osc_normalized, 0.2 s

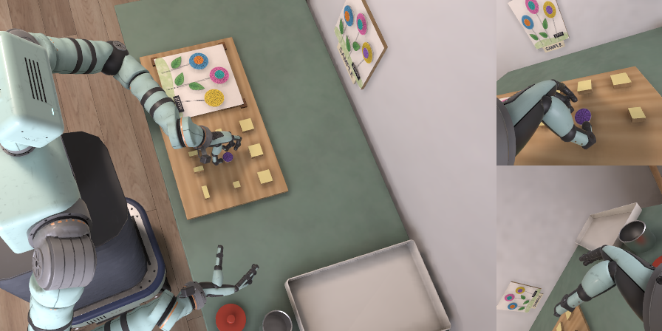R 371 -329 201, 73 68 5, 64 -67 -38, 81, tips 13 -10 103, 18 89 104, 3 90 105. L 486 -20 40, 15 -40 -90, -94 -35 0, 28, tips 13 -11 91, 13 -67 91, 5 -36 62. Base. Camera 181 -541 1465, 22 31 -92, 92 -39 9

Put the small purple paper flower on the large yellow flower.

[0.000, 0.000, 0.000, 0.000, 0.000, 0.000, -1.00, 0.000, 0.000, 0.000, 0.000, 0.000, 0.000, 0.000, 0.000, 0.000, 0.000, -0.001, -0.017, 0.000, 0.000, 0.000, 0.35, 0.007, -0.021, -0.003, 0.004, 0.016, 0.000, 0.000, 0.000, 0.000, 0.000, 0.000, 0.000]
